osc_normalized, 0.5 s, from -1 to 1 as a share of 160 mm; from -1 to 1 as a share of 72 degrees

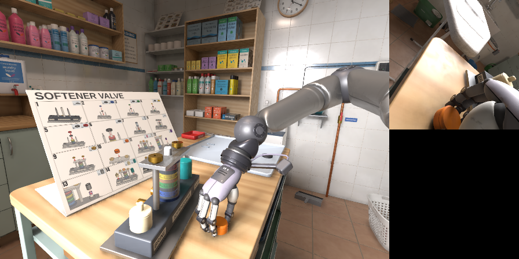R 353 -122 14, 0 0 -100, 34 94 0, 28, tips 13 18 104, 18 58 106, 4 58 105, -10 51 102. Base. Camera 229 191 271, 50 -84 -19, -86 -52 3

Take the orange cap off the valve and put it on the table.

[0.000, 0.000, 0.000, 0.000, 0.000, 0.000, -0.16, -0.002, -0.070, 0.004, 0.001, 0.082, 0.003, -0.001, 0.067, 0.003, 0.000, 0.097, 0.000, 0.000, 0.000, 0.000]
